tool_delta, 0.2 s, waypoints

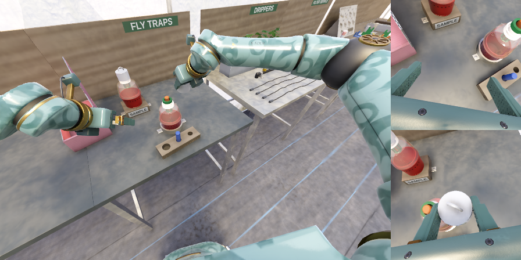R -47 283 495, -39 74 55, 82 1 57, 48. L -263 316 320, 5 76 64, 100 0 -8, 110. Base. Camera 500, 0 74 67, 100 0 0

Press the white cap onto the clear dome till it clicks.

R506472507500500500490 L500500500 B500500500
